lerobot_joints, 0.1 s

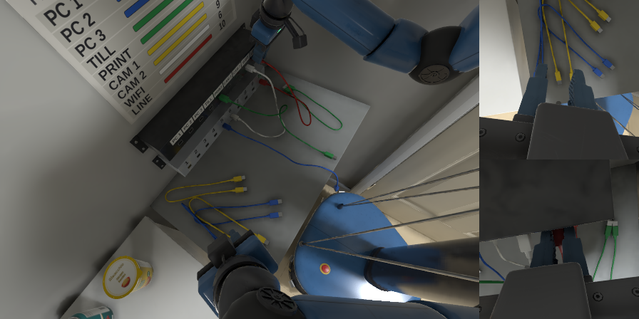R joints -5 19 95 -2 -94 6, 613 -173 1024, 34 0 -94, -2 -100 -1, 13. L joints 28 -15 138 21 -101 -38, 384 288 1056, 46 -15 -87, -31 -95 0, 28. Torso joints 803. Base. Camera 308 268 1464, 34 -29 -90, -81 -57 -13
{"right_j1.pos": -5.3, "right_j2.pos": 19.3, "right_j3.pos": 94.8, "right_j4.pos": -1.8, "right_j5.pos": -94.3, "right_j6.pos": 5.8, "right_grip.pos": 14, "left_j1.pos": 27.6, "left_j2.pos": -15.0, "left_j3.pos": 138.4, "left_j4.pos": 20.7, "left_j5.pos": -101.4, "left_j6.pos": -37.5, "left_grip.pos": 30, "t1.pos": 803.4, "forward.pos": 0.0, "left.pos": 0.0, "turn_left.pos": 0.0}

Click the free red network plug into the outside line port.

{"right_j1.pos": -5.5, "right_j2.pos": 18.5, "right_j3.pos": 95.8, "right_j4.pos": -1.9, "right_j5.pos": -93.7, "right_j6.pos": 6.0, "right_grip.pos": 0, "left_j1.pos": 27.6, "left_j2.pos": -15.1, "left_j3.pos": 138.5, "left_j4.pos": 20.7, "left_j5.pos": -101.4, "left_j6.pos": -37.6, "left_grip.pos": 30, "t1.pos": 803.4, "forward.pos": 0.3, "left.pos": 0.0, "turn_left.pos": 0.0}
